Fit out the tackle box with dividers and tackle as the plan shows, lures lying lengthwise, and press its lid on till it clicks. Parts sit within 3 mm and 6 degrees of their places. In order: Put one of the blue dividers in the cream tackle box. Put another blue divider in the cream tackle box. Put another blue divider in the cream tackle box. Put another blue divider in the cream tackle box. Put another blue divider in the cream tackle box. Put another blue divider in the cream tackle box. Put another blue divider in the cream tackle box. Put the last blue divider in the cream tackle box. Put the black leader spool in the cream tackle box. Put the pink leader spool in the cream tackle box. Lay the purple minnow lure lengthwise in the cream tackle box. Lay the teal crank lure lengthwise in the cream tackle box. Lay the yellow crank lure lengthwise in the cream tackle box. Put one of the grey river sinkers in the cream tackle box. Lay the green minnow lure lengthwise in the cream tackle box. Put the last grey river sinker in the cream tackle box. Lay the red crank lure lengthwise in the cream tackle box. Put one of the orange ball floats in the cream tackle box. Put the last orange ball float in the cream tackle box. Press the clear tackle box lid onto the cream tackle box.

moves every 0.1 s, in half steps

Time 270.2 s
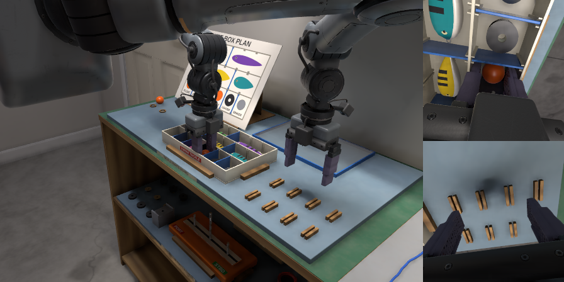C527 R555607421500600500563500422093e552502356 L496621466500600500422500437036e457517517

hold
L500486500
L500470500e500474502
L500456500
L499450504
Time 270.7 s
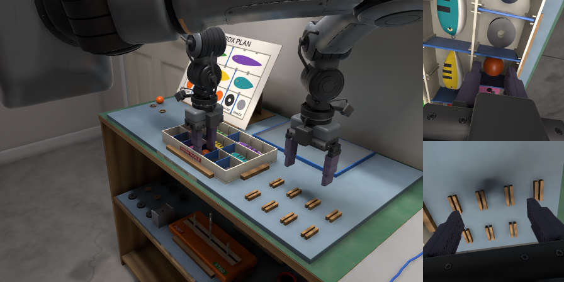C527 R555607421500600500563500422093e552503356 L496615465500600500422500437036e457513518

L491458523502502502500
L481472545503504503514
L469488572505508505500
L459498595508510507500
L457502603510510506500e448478544
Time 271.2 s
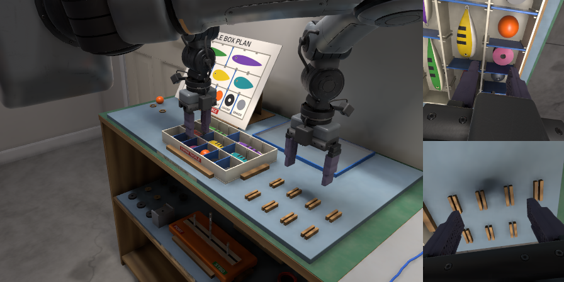C527 R555607421500600501563500422093e552503356 L489609481497600504419500442050e448507527

L455502604510510506500e447480540
L455502604510510506500e448482536
L457502605510510506500
L457502605510510506500
L455504604510510506500
